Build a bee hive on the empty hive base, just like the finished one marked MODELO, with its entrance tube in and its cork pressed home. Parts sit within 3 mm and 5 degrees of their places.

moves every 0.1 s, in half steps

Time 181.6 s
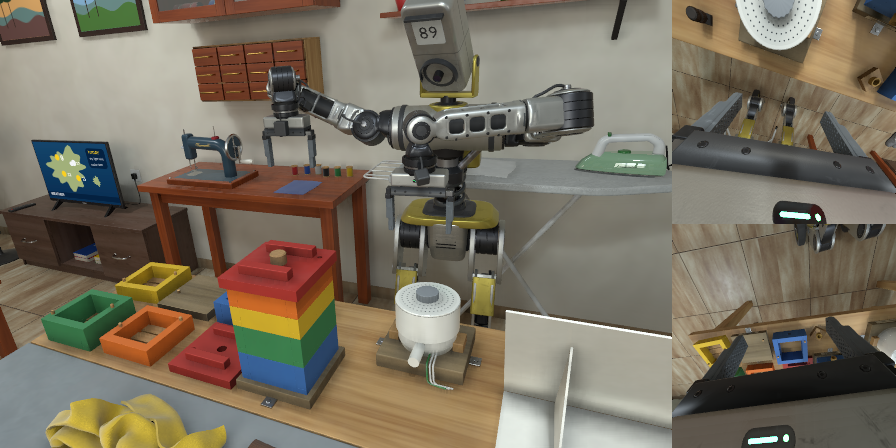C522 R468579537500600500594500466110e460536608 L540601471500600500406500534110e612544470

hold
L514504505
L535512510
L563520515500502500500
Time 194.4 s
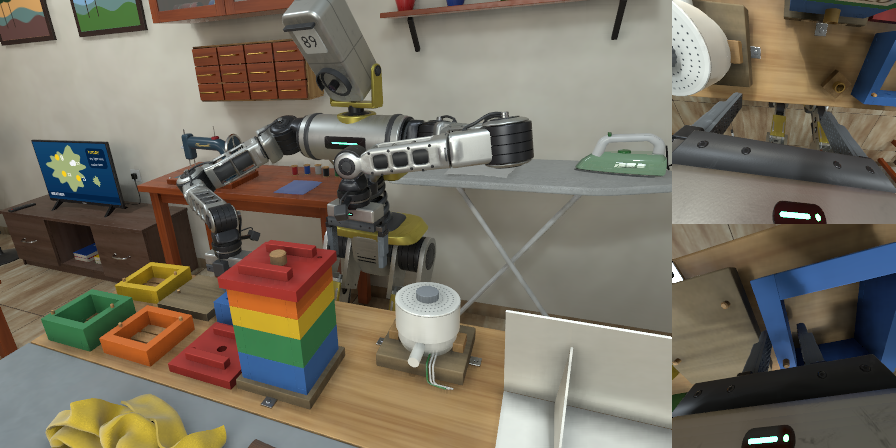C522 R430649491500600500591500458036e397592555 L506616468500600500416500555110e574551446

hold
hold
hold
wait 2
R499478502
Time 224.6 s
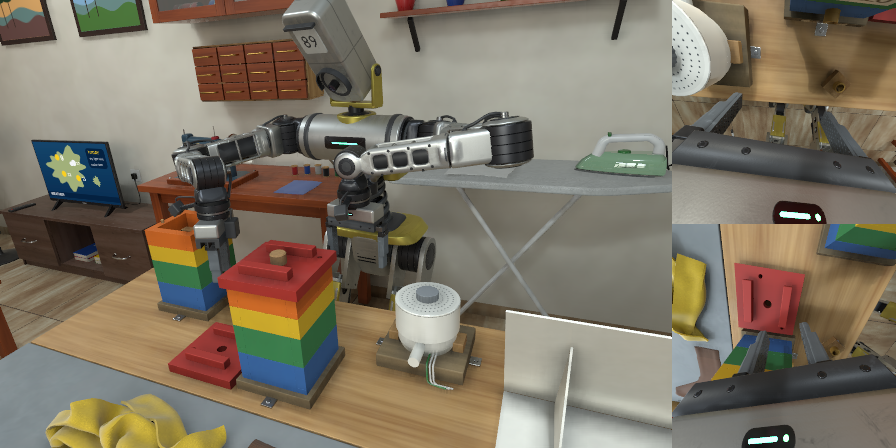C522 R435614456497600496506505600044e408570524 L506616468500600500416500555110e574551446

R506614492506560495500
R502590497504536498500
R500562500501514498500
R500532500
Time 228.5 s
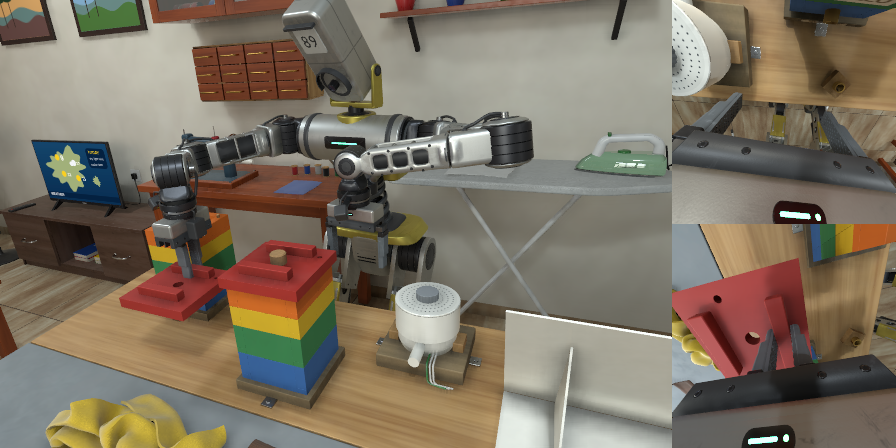C522 R419608456500600500542500591019e407567525 L506616468500600500416500555110e574551446

R442400530
R446406548e469438547
R453416570e461430568
R463428587499500502500e459438586
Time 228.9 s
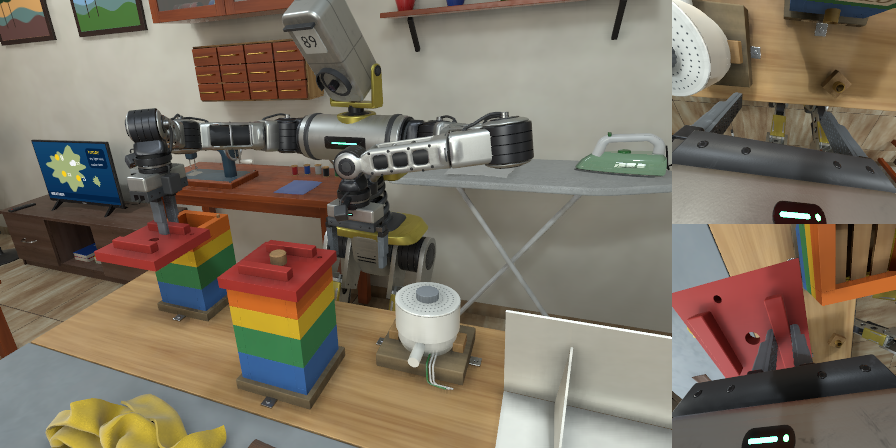C522 R408588468500600500542500591019e401554535 L506616468500600500416500555110e574551446

R474448602e458458600
R487466611e463470608
R500486618e467492609
R509498619e473512608
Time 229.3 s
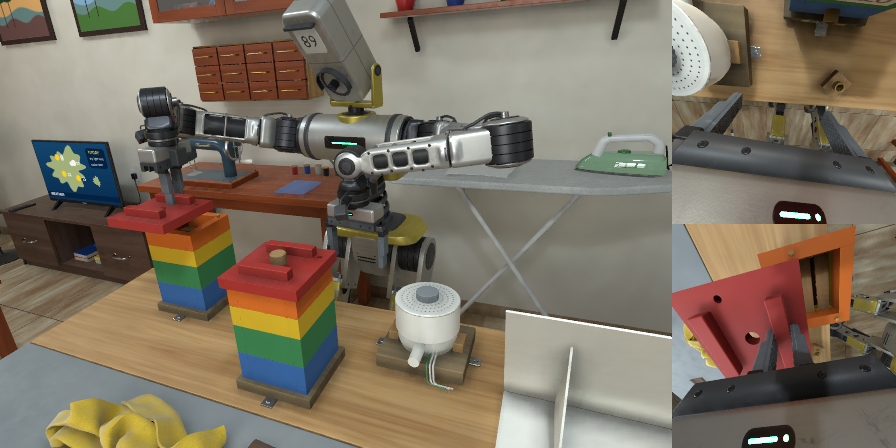C522 R406582493499600499541501591019e393547558 L506616468500600500416500555110e574551446

R513512617e480522604
R512522607e488526600
R511528579
R508530547
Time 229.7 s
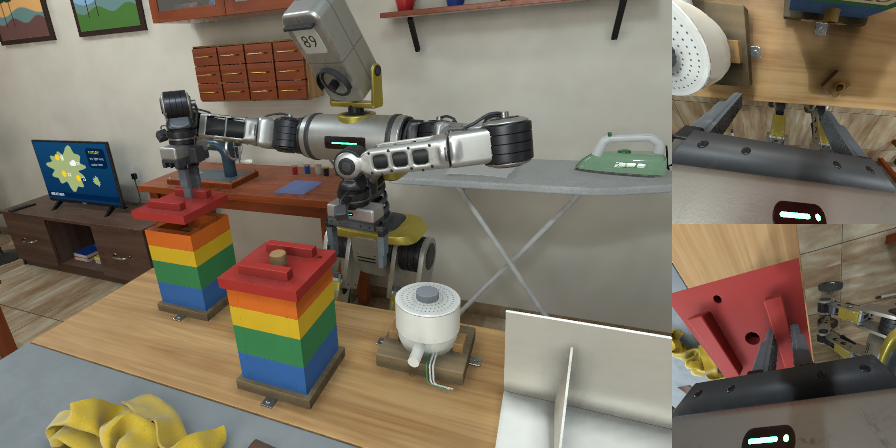C522 R409587513499600500541501591019e390552579 L506616468500600500416500555110e574551446

R503520520
hold
R501500498
hold
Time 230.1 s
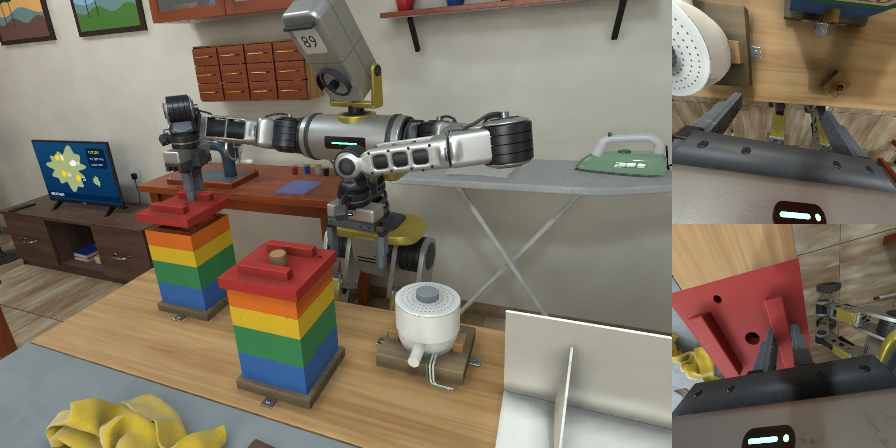C522 R409589515500600500542500591019e390554582 L506616468500600500416500555110e574551446

hold
R500498500
hold
R499500502
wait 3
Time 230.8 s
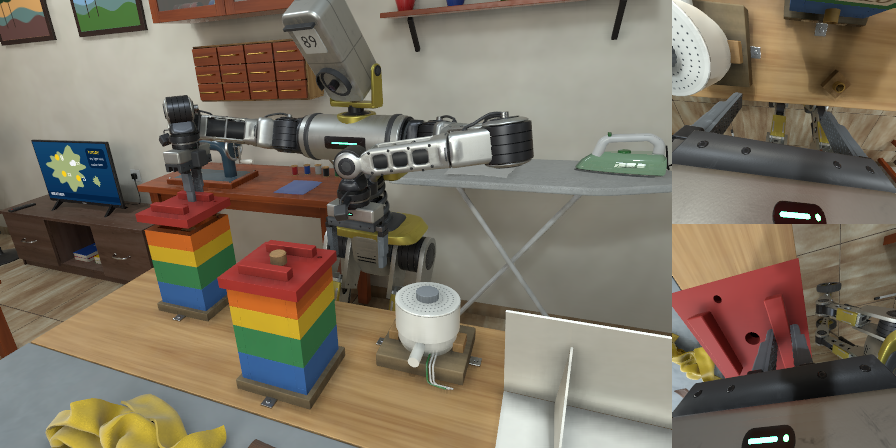C522 R409589515500600500542500591019e390554582 L506616468500600500416500555110e574551446

R501506498
R501516498
R500518500
R502516501
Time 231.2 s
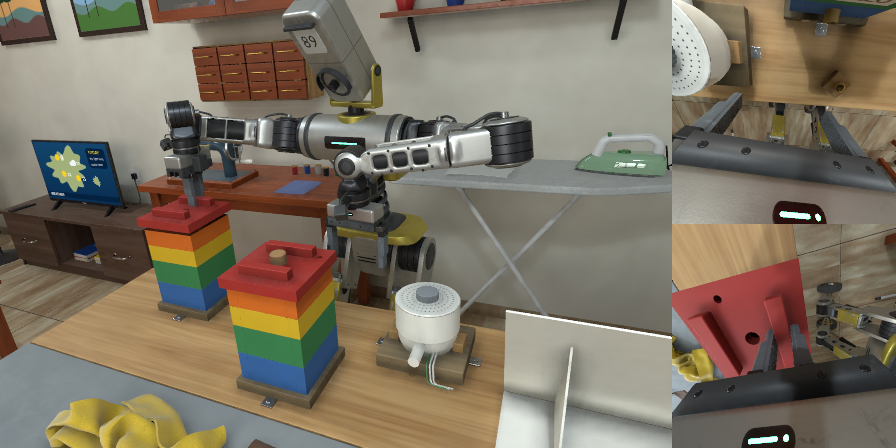C522 R409592515500600500542500591019e390555582 L506616468500600500416500555110e574551446

R500514500
R497514500
hold
R500502500
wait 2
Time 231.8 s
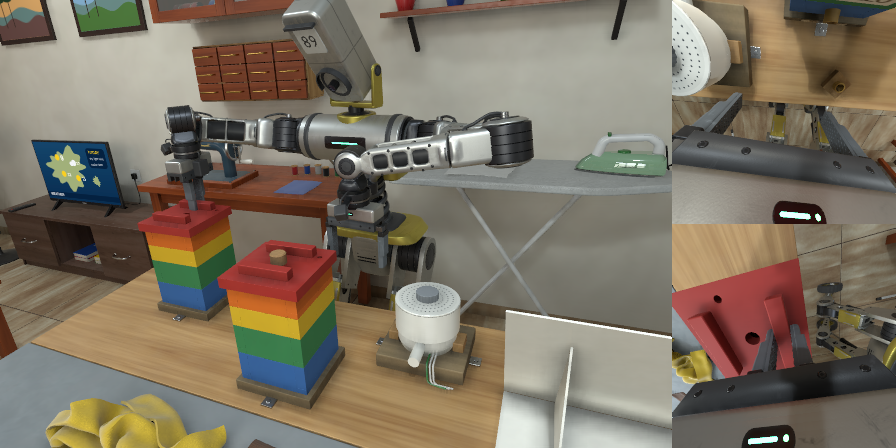C522 R409595515500600500542500591019e390556583 L506616468500600500416500555110e574551446

R500500500500500500524
hold
R500498500
hold
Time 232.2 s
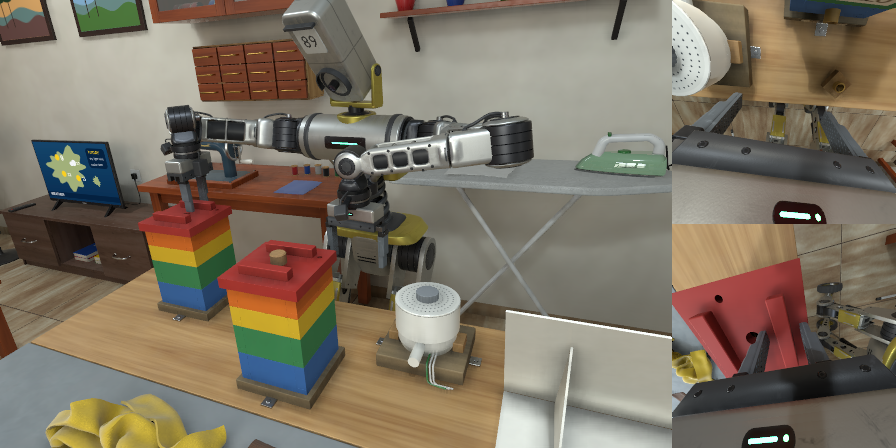C522 R409595515500600500541500591043e390556583 L506616468500600500416500555110e574551446

hold
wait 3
R500482500 L514488498
R501462498500498500500 L531478495
R510446497500492500500 L552484493
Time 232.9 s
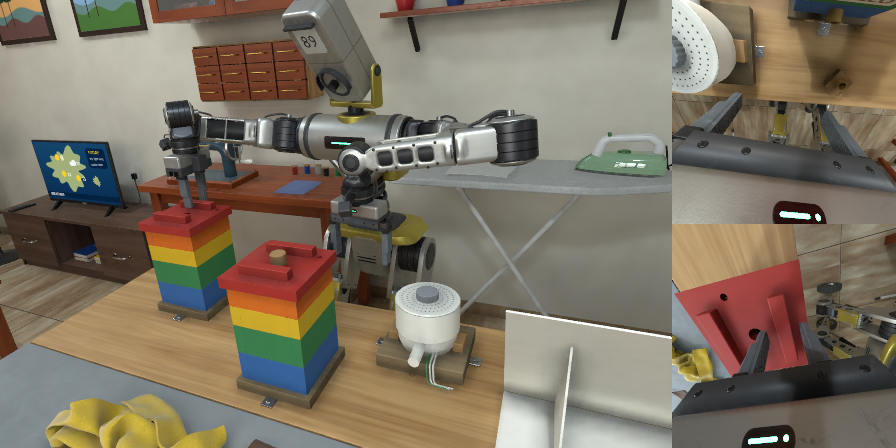C522 R409591515500600500541500591043e390555582 L509613467500600500416500555110e578550447

R525444493500480500500 L571496489500500500460
R560462481500458500500 L596508482500500500460
R594486471500438500500e506472436 L615518479500500500460
R612514467500428500500e509476425 L624524477501500498483
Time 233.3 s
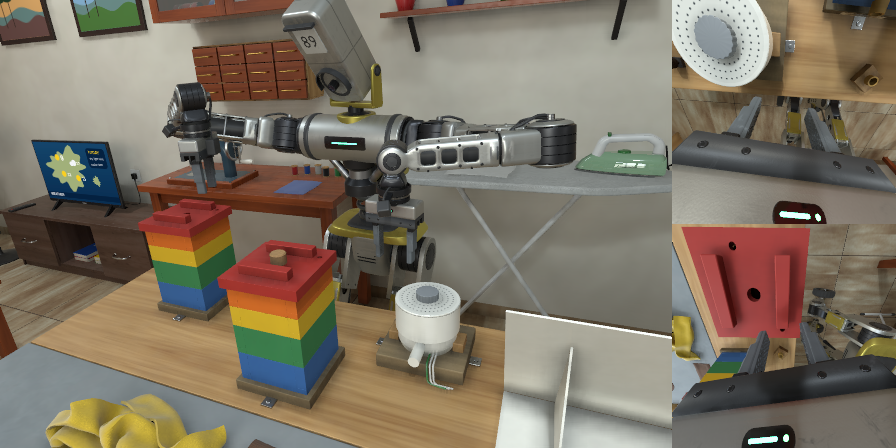C522 R421583511500600500512500599043e391549572 L529615463499600500416499555061e602556457

R611534468500428500500 L625524476
R598556472501430498500 L623526472498498499500
R581568476501436498500 L620528465498490499500
R552564485501458498500 L619526457501460498500
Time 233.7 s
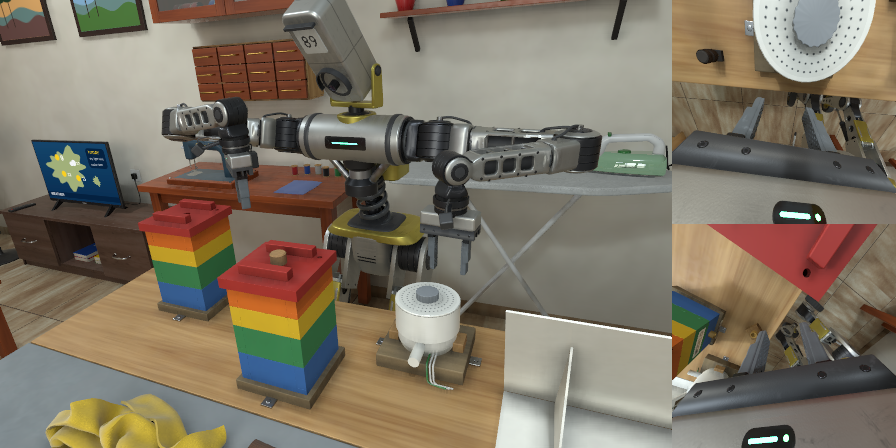C522 R443594504500600501460499592043e393550555 L556620457499600500415499552054e624566481

R525552493498482499500 L617526453501428498500e535530589
R507530497 L612526449500412497500e525528572
R501510498 L607526443498406499500e514516549
R500502500500500500500 L604526436500402500500e506510526
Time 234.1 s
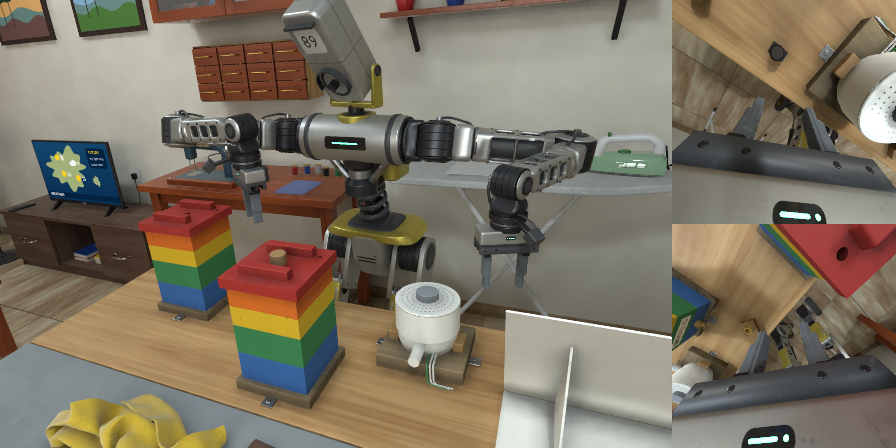C522 R446601503500600500453500588043e393553552 L581626445499600500400499494054e631572498

L600524431501402498500e500504503
L598524427500402497500e496498485
L596526426498404499500e495494479
L594530427498408499500e492492470
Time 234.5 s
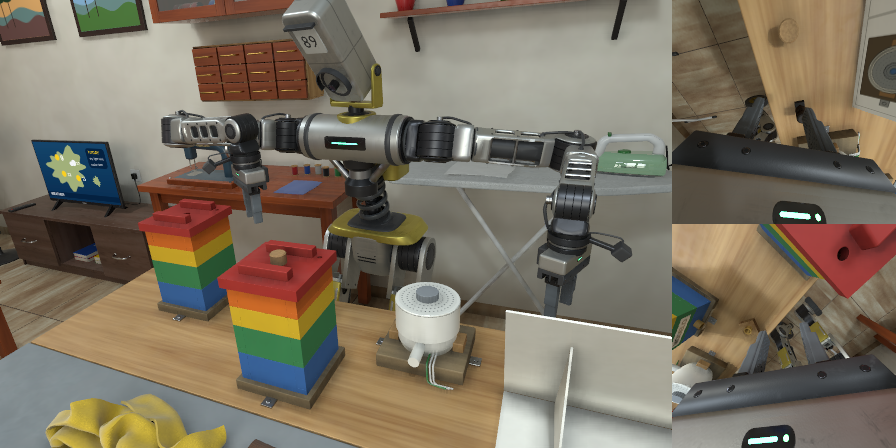C522 R446601503500600500453500588043e393553552 L599631432499600501424500435054e630572496

L587534429498416499500e487490456
L565538446498446499500
L543534464498476499500
L521520481
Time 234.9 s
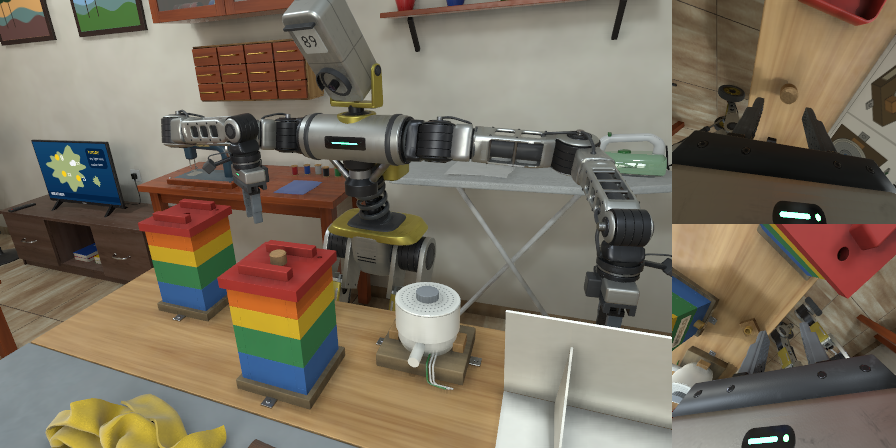C522 R446601503500600500453500588043e393553552 L617640419499600501466500406054e628570488

hold
hold
hold
hold
hold
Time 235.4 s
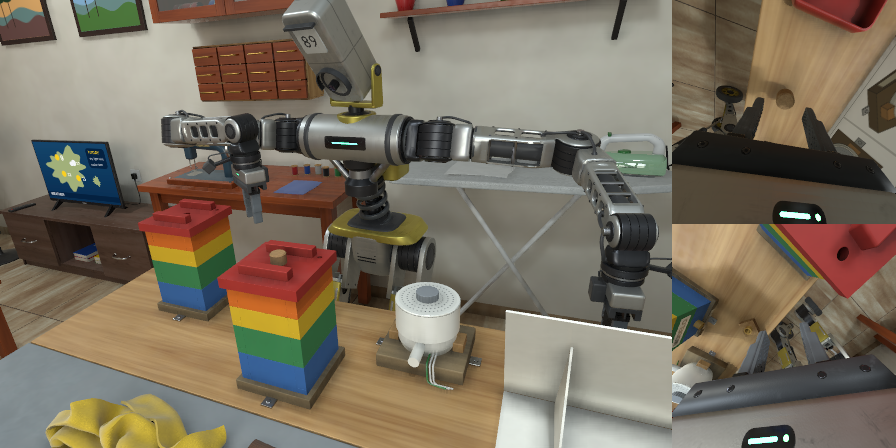C522 R446601503500600500453500588043e393553552 L617640418499600500466500406054e627570488

L498500499
hold
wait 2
L500520497
L500538497501500498500
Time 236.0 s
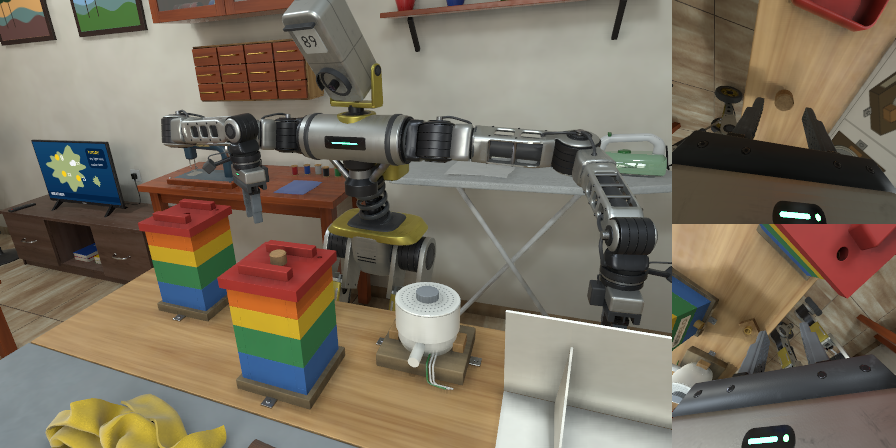C522 R446601503500600500453500588043e393553552 L617643417500600500466500406054e627569487

L500540497
L500532500
L500526500
L500524500
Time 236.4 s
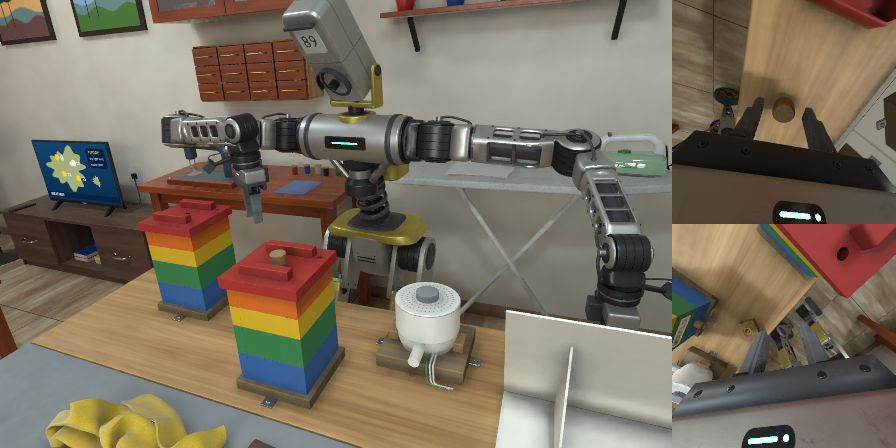C522 R446601503500600500453500588043e393553552 L617650417500600501466501406054e626568484

L500514500498500499500
hold
hold
L500500500500500500460
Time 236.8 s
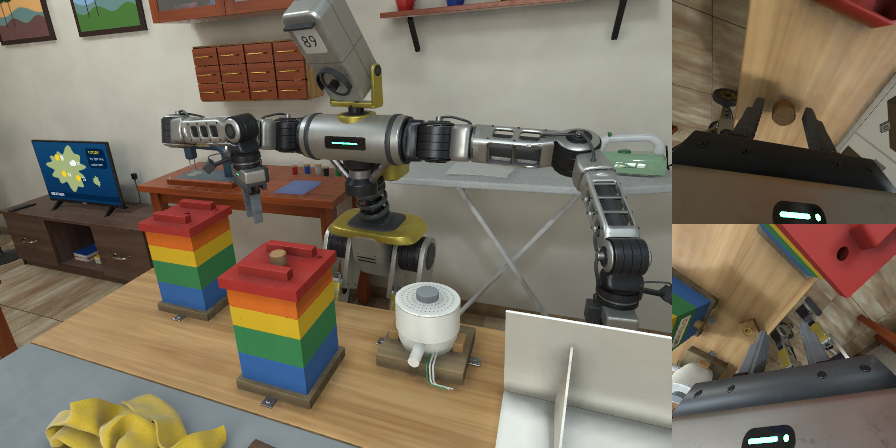C522 R446601503500600500453500588043e393553552 L617651417501600500466500406053e625568483

L500500500500500500460
L500500500500500500460
hold
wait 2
R528494505500482500500 L497478500
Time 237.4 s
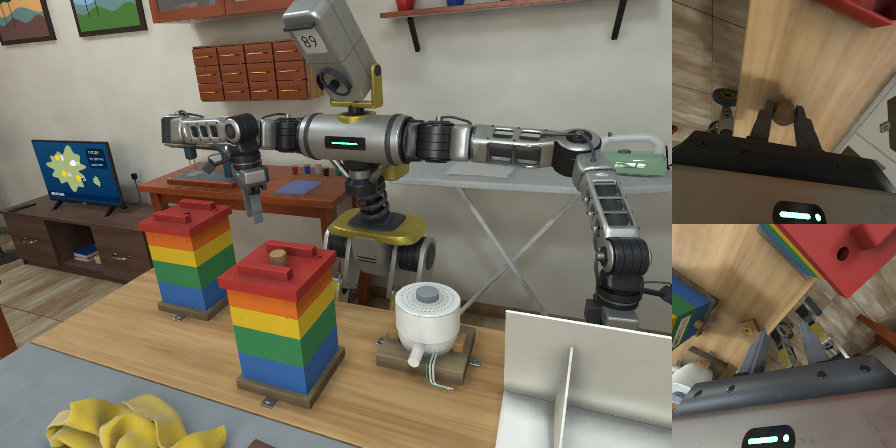C522 R446601503500600500451500587043e393553552 L617651417501600500466500406028e625568483

R560490513500462500500 L490452503500504500500
R591488518500438500500 L468432514502514501500
R605490521501424498500 L441424524502526501500
R588504518501440498500 L419428531500536500500
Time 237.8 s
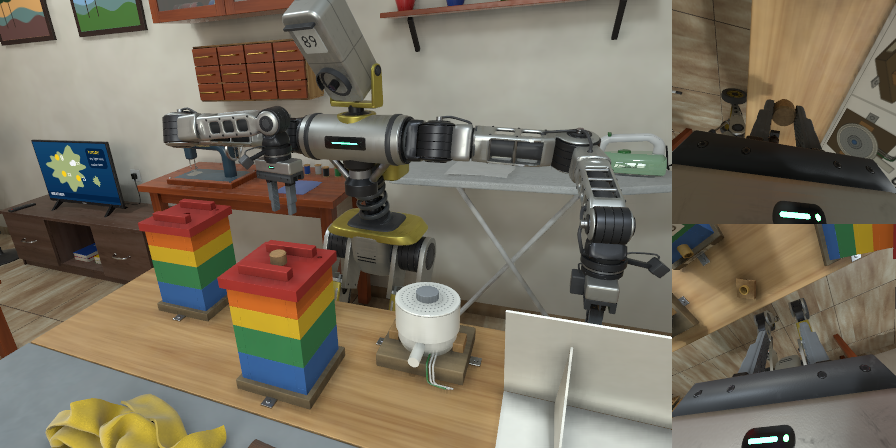C522 R466599507500600500417500555043e400550538 L608636421500600500453500412028e628569489

R558516514500466500500 L405436538500542500500e504510512
R529512508500486500500 L396444544502544501500
L393448544502546501500
L393452544502546501500
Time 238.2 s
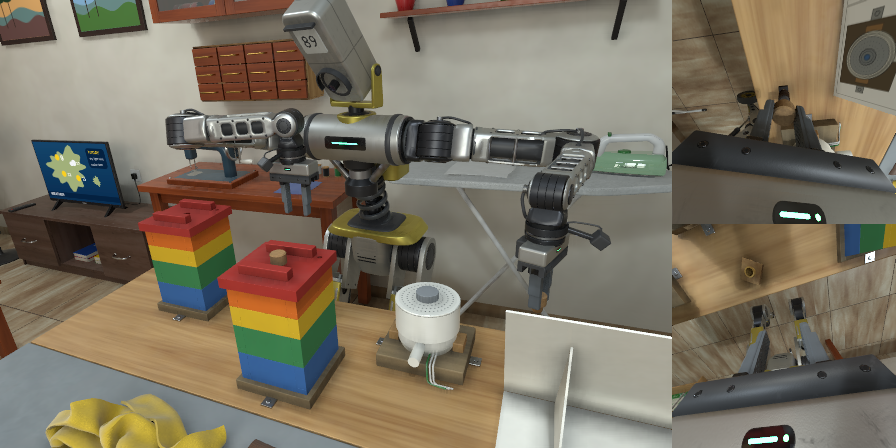C522 R472601508499600500412499547043e404550531 L586623431500600499427500432028e628570490

L391454543502546501500
L390454545502546501500
L390454545502546501500
L391452543502546501500
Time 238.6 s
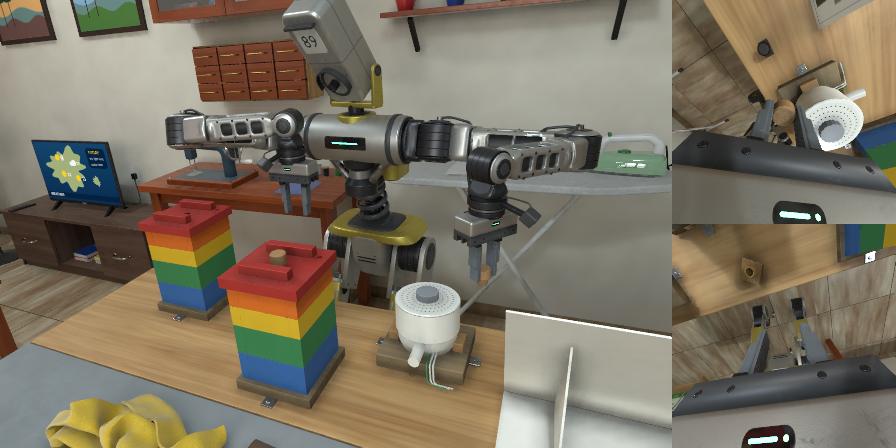C522 R472601508500600500412499547043e404550531 L562613441500600499408500461028e624566481

L391452543502546501500
L393454544500546500500
L393456544500546500500e434454427
L393458544502540501500e422444430
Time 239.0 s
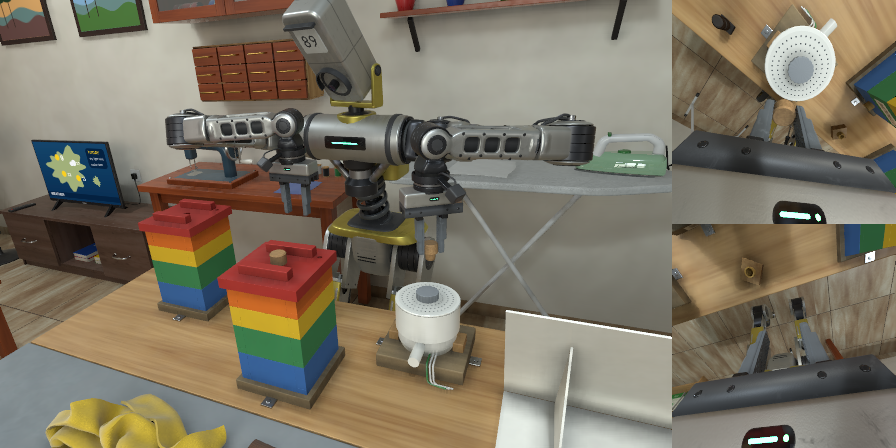C522 R472601508500600500412499547043e404550531 L539603451500600499400500494028e612558465

L397466542502532501500
L420486534502518501500
L448504522502506501500
L474508509
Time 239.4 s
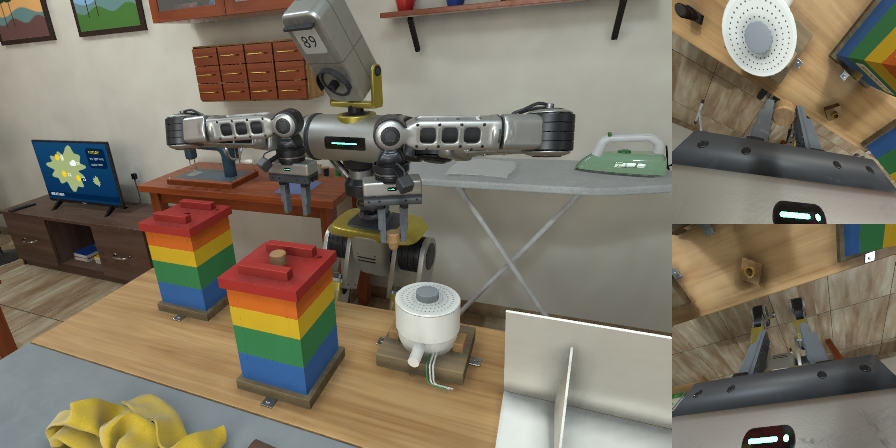C522 R472601508500600500412499547043e404550531 L524601457501600500400501506028e596550454

L492502501
hold
L500500500
B500500499
B500500492
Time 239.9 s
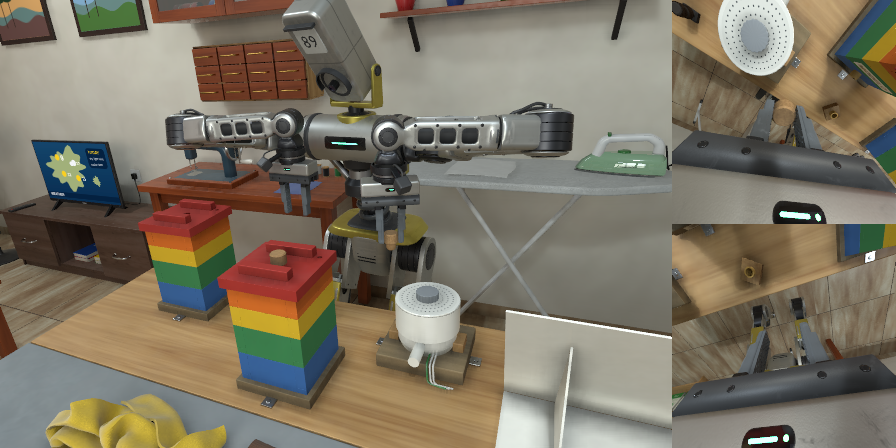C522 R472601508500600500412500547043e404550532 L523601457500600500400500506028e595550454

B500500480
L499500502500502500500 B500500465
B500500452
L497500500 B500500442
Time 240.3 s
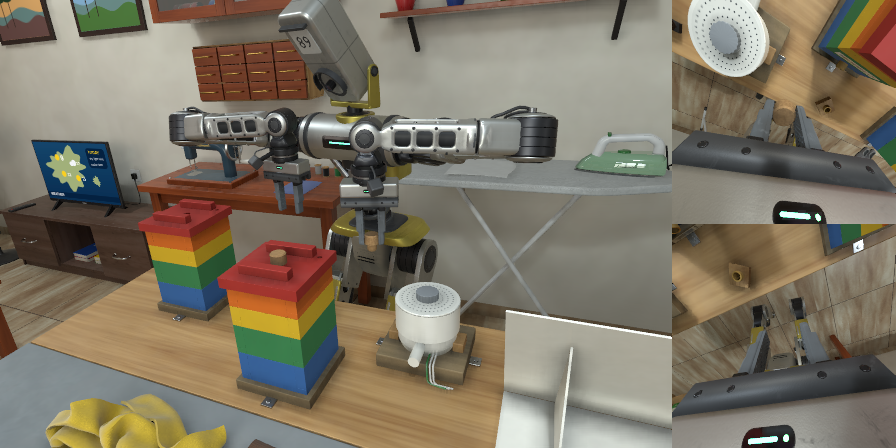C522 R466601514500600500418500558043e402550543 L511601457500600500402500519028e585550447

R499500502 B500500435
B500500430
B500500429
B500500430
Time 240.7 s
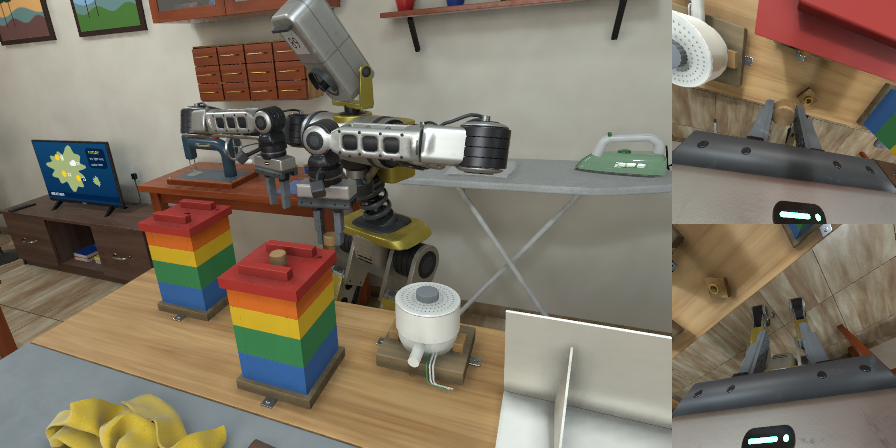C522 R458601526500600500432500574043e402550568 L490601461500600500408500539028e560550435

B500500435
B500500443
B500500453
B500500465
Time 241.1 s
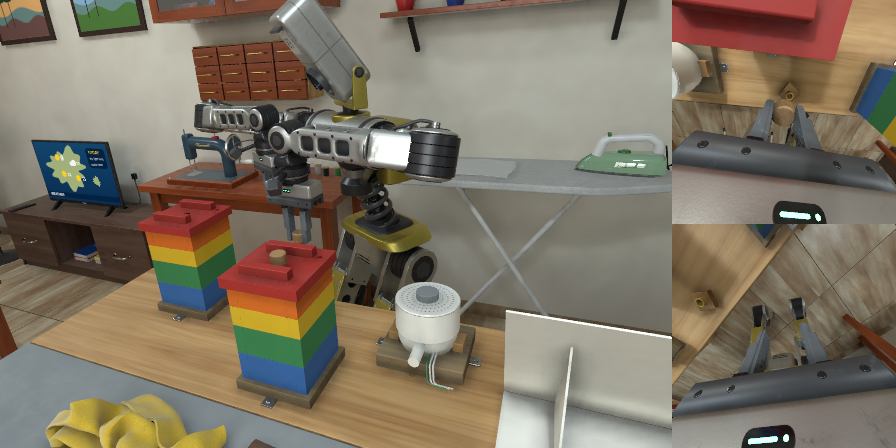C522 R454601536500600500445500584043e405550588 L475601467500600500416500554028e538550430

L501500498 B500500480
R501500498
hold
L503500500
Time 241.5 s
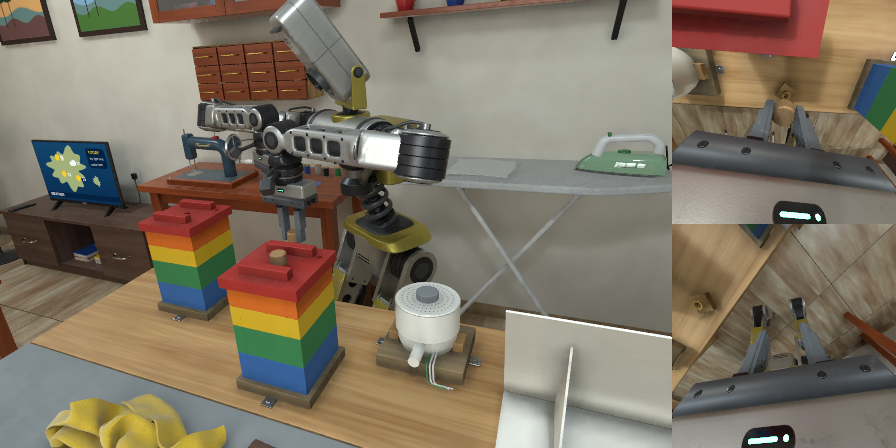C522 R454601537500600501447500585043e407550592 L473601468500600500417500556028e534550429

hold
hold
hold
L476492513
L446482528500498500500
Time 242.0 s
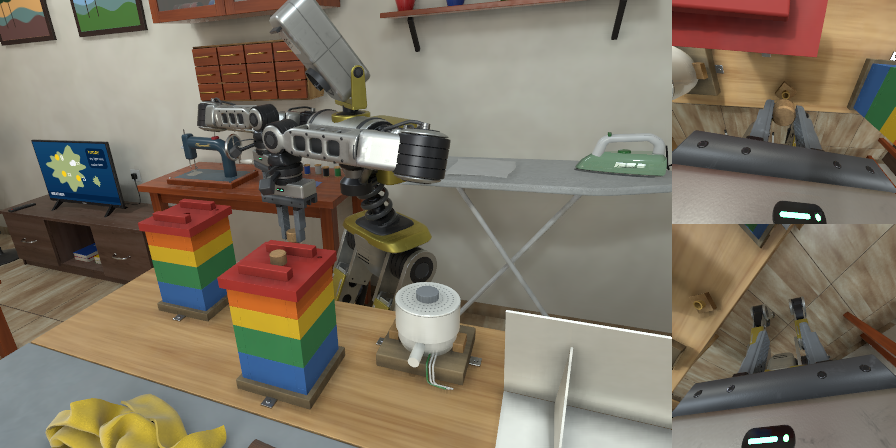C522 R454601537500600501447499585043e407550592 L471600469500600500417500556028e531549429

L418472543500496500500
L400466552500494500500
L392462556500492500500e384460546
L391462557499492502500e392462556
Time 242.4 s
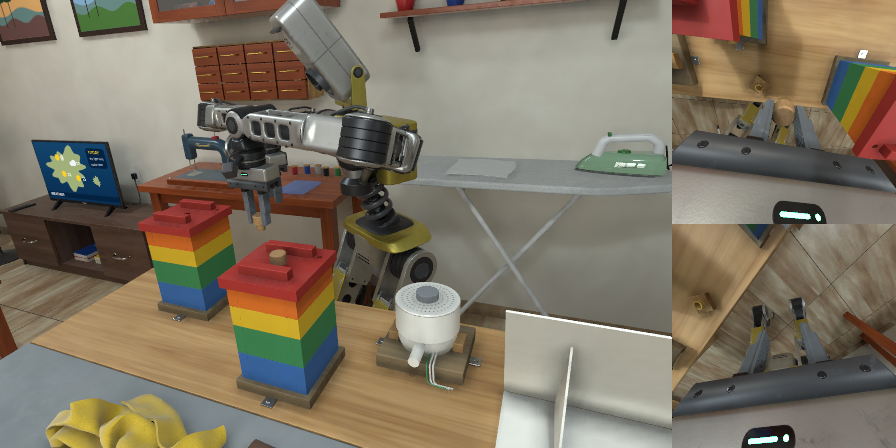C522 R454601538500600501447499585043e407550592 L451593480501600500415501552028e508542436

L391462557499492502500e396472564
L388462558500492503500e402478573
L388464558500492503500e407482583
L389468556499492502500e412488592
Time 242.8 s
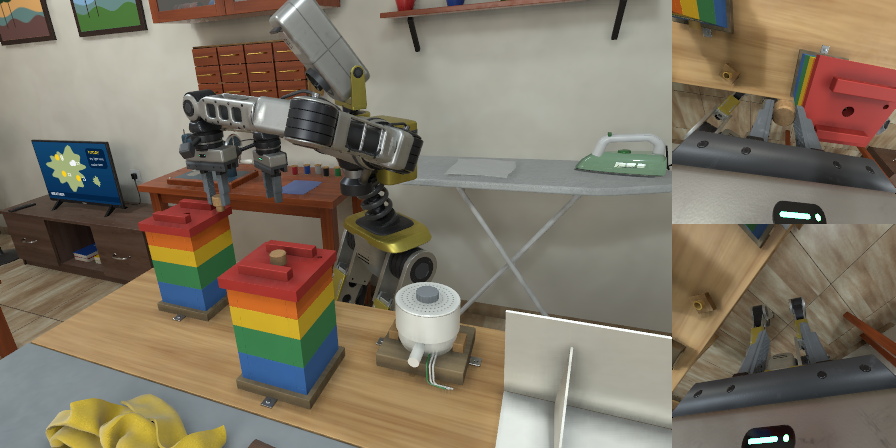C522 R454601538500600501447499585043e407550592 L427585493501600500412501547028e486537453

L389482556499492502500e416498602
L396498554499494502500
L427522537499496502500
L461538517
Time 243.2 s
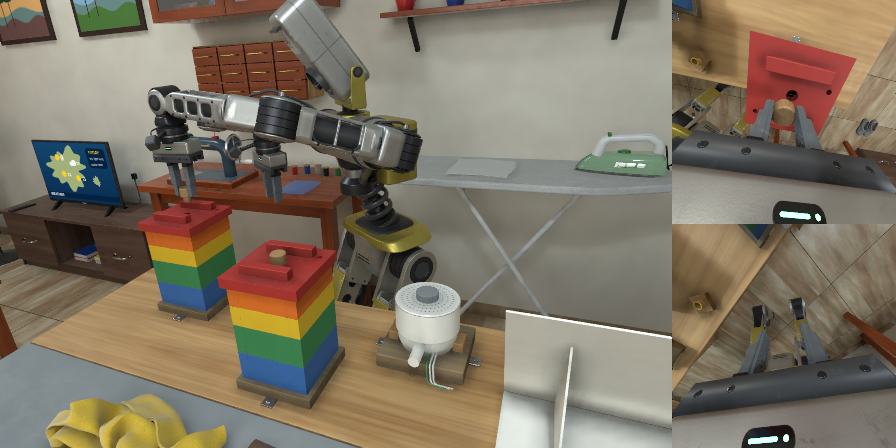C522 R454601538500600501447500585043e407550592 L406584505501600499409502542028e470539474

L483528503
L496510499
hold
hold
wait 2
